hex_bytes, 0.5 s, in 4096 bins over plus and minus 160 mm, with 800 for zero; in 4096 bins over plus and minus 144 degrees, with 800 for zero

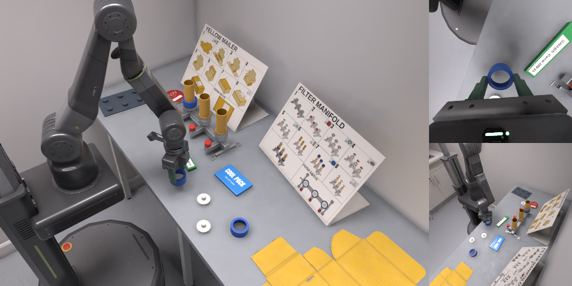R -127 1019 856, 0 100 0, 37 0 93, 58. Base. Camera 1087, 0 71 70, 100 0 0

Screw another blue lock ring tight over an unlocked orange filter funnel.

834AEE3647FF7FE726802800800800
